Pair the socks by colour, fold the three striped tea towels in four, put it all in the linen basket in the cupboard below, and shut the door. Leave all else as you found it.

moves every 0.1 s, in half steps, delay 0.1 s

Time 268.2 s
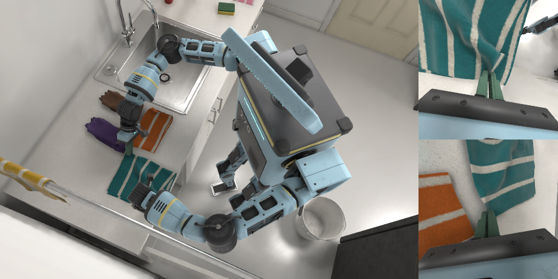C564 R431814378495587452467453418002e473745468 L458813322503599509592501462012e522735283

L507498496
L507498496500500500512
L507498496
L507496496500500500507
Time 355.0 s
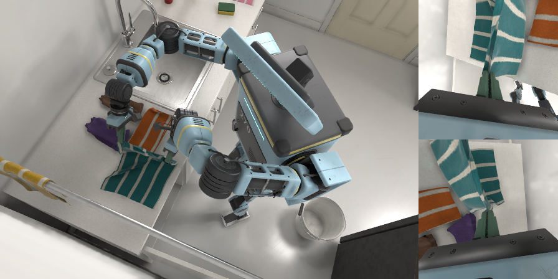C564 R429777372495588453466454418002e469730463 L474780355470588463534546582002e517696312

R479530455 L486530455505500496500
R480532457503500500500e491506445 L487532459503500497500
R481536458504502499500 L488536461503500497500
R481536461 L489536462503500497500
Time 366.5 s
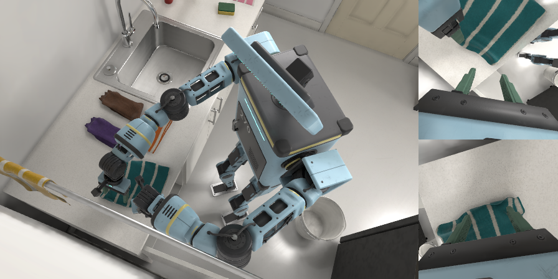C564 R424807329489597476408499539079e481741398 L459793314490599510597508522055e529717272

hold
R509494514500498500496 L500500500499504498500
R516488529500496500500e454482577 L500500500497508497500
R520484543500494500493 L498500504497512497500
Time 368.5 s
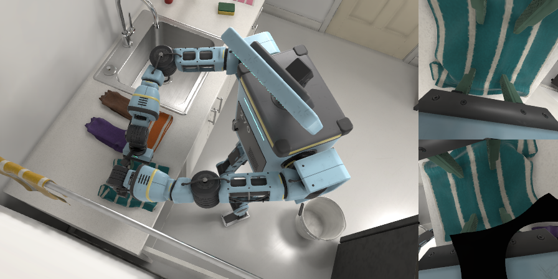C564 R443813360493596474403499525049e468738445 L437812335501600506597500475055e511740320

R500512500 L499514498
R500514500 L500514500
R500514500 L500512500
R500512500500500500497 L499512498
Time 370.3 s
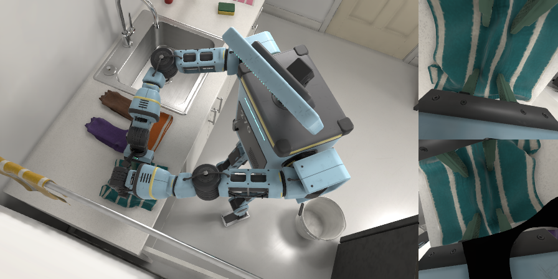C564 R444816360493596473403499525035e468740445 L437815335501600505597500475040e511744326

R498508501501500502493 L500510500500500500493
hold
hold
L502510499502500499500
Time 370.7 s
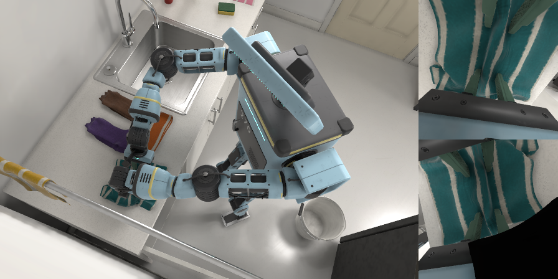C564 R444816360492596473403499525029e468740445 L437815335501600505597501475033e511743325

R498508501502500499494 L502510499502500499492
hold
L500508500
hold
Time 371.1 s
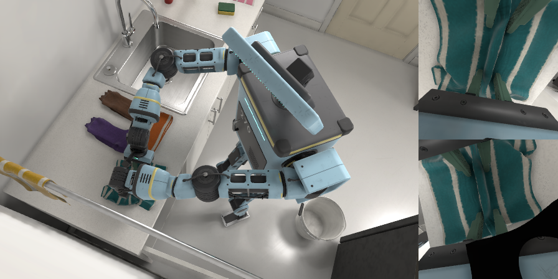C564 R443816360492596474403499525023e468740445 L437815335501600506597501475026e511743325

R498508501500500500493 L500508500500500500493
hold
hold
hold
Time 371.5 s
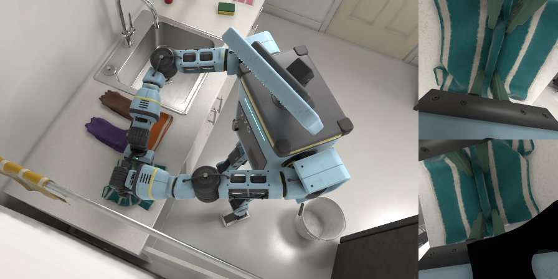C564 R443816360492596473403499525017e468740445 L437815335501600505597501475020e511743324

R498508501502502499494 L500508497502500499492
hold
hold
hold
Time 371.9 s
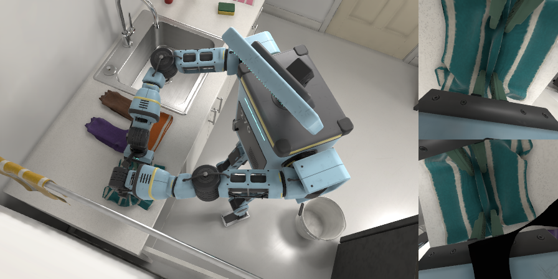C564 R443816360492596474403499525013e468740445 L437815335501600506597501475013e511743325

R498508501500500500495 L502508499499500498494
hold
hold
hold
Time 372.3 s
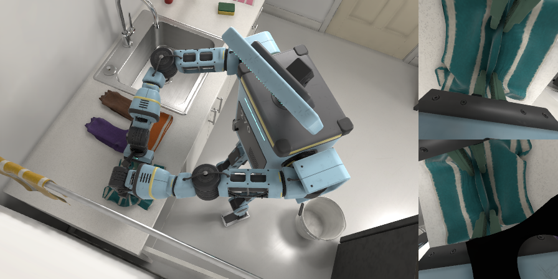C564 R443815360491596473403498525009e468740445 L437815335501600506597501475012e511743326

R501508502500500497495 L502508499502500499494
R501508502500500497495 Le499498483
R501508502502500499500 Le499498483
Le501502494
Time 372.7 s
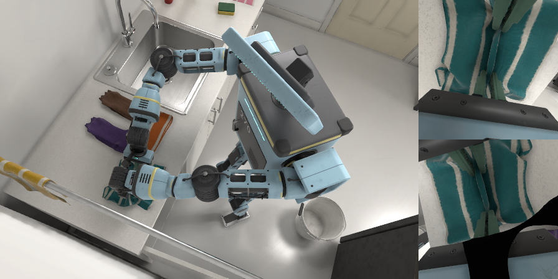C564 R443815360492596473403499525004e468740445 L437815335501600506597501475011e511743324

hold
R501508502502500499490 L502506499
hold
R501506502
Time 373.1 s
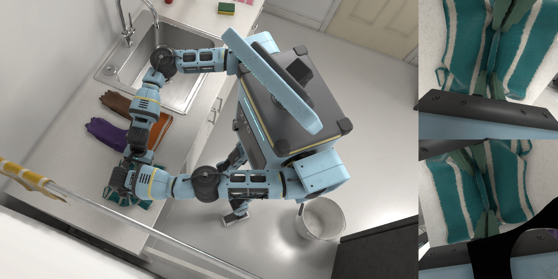C564 R443815360492596473403499525003e468740445 L437815335501600506597501475011e511743324

L503504497
R501504502
L500502497
hold
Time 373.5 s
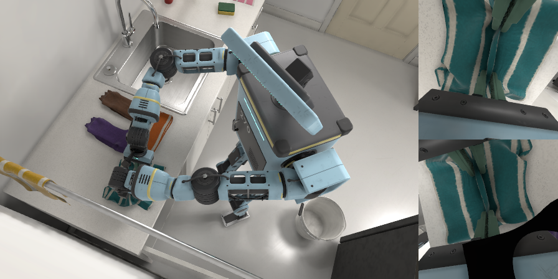C564 R443815360492596474403499525003e468740445 L437815335501600506597501475011e511742323

hold
hold
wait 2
L503502497500500500510
L505500496500500500512
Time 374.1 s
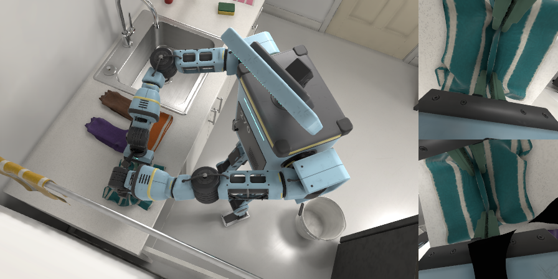C564 R443815360492596474403499525003e468740445 L437815335501600506597500475018e511742321

L505496496
hold
L503504500
L503510503
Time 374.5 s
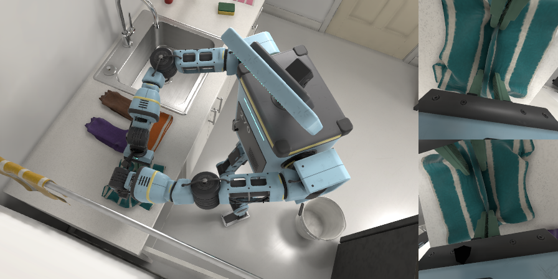C564 R443815360492596474403499525003e468740445 L438814334501600506597501475023e511741318

R500504500 L503512500
L501510502
L501510502
hold
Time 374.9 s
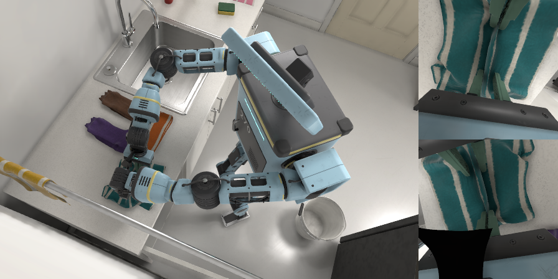C564 R443815360492596474403499525003e468740445 L438815334501600506597501475023e511741318

L501510502500500500493
hold
hold
hold
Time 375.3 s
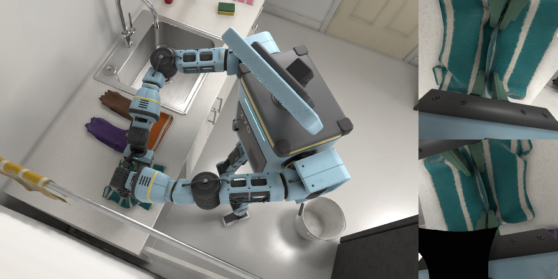C564 R443815360492596474403499525003e468740445 L438815334501600506597501475016e511741318

L500510500502500499494
hold
L501508502
hold
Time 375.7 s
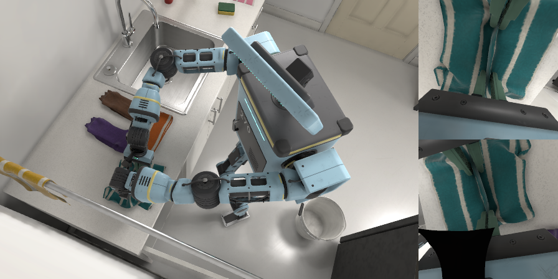C564 R443815360492596474403499525003e468740445 L438815334501600506597501475012e511741318

L500508500500500500495
hold
hold
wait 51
L503506500
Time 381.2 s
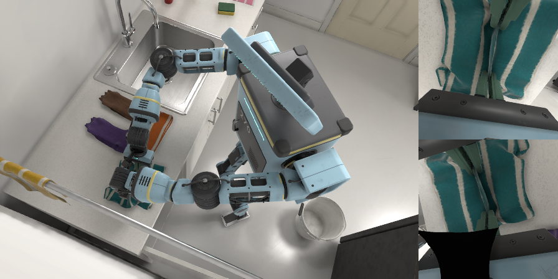C564 R443815360492596474403499525003e468740445 L438815334501600506597501475005e511741318

hold
L502504499
L502502499
hold
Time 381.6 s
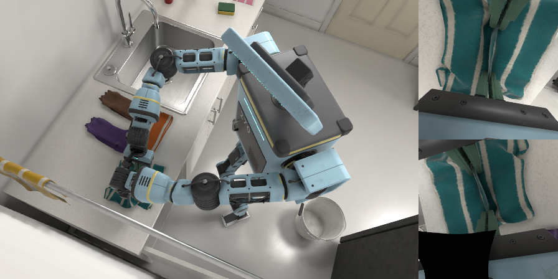C564 R443815360492596474403499525003e468740445 L438815334501600506597501475005e511741317

L500502500500500500495
hold
hold
hold
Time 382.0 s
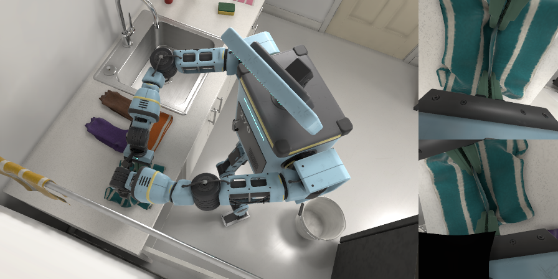C564 R443815360492596474403499525003e468740445 L438815334501600506597501475003e511741317

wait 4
L500504500
hold
L503504500
hold
hold
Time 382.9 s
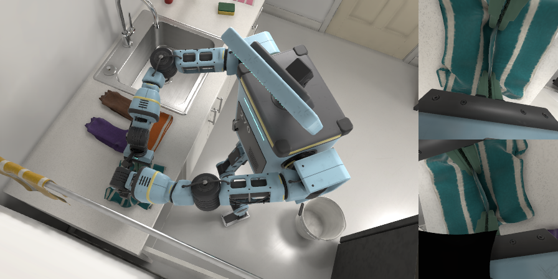C564 R443815360492596474403499525003e468740445 L438815335500600506597501475003e511740316

R500498500 L500498500
R500492500e500488500 L500492500
R500484500 L500484500
R502476499 L500478500
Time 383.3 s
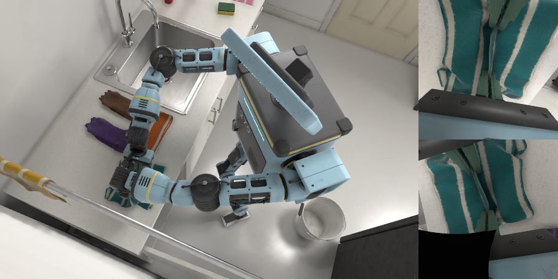C564 R443814360492596474403499525003e468738445 L438813335501600506597501475003e511739315

R503476500 L503480500
R502476499 L503478500
R502476499 L500478500
R503478500 L500478500
